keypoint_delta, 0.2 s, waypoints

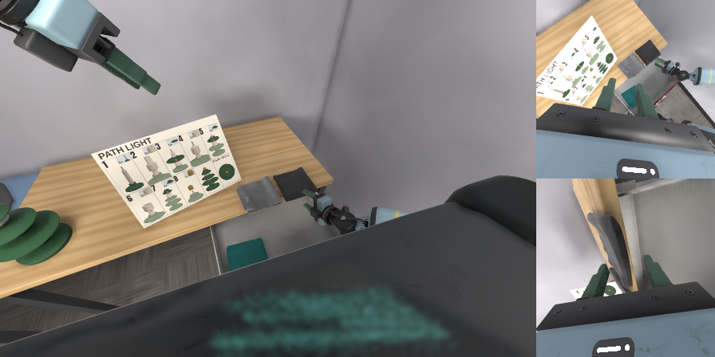R 162 627 436, -46 40 79, 17 91 -37, 62. L -207 115 311, 28 83 49, 87 1 -50, 35. Base. Head -17 49. Camera 1433, 0 75 66, 100 0 0

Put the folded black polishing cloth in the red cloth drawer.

R492501516500500500500500500 L500500500500500500500499500 E501499
